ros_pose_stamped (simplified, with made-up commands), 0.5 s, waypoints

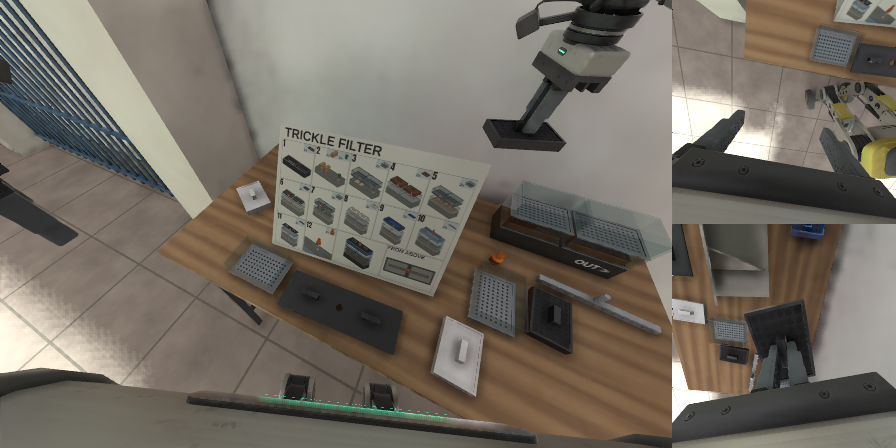R 542 -311 303, 0 0 -100, 100 -2 0, 11. L 260 391 301, 0 0 -100, -40 -91 0, 104. Base. Head 5 52. Camera 115 7 512, 61 5 -79, 9 -100 0
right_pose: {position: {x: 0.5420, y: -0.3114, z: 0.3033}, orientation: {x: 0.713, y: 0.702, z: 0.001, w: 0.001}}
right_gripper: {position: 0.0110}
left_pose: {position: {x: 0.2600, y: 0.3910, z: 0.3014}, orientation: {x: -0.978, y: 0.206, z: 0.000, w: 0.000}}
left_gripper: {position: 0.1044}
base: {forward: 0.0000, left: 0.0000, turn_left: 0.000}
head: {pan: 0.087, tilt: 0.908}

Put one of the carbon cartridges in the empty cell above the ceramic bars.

right_pose: {position: {x: 0.4932, y: -0.4642, z: 0.1935}, orientation: {x: 0.829, y: 0.559, z: 0.001, w: 0.000}}
right_gripper: {position: 0.0000}
left_pose: {position: {x: 0.2600, y: 0.3907, z: 0.3015}, orientation: {x: -0.978, y: 0.206, z: 0.000, w: 0.000}}
base: {forward: -0.0001, left: 0.0000, turn_left: 0.000}
head: {pan: 0.085, tilt: 0.908}
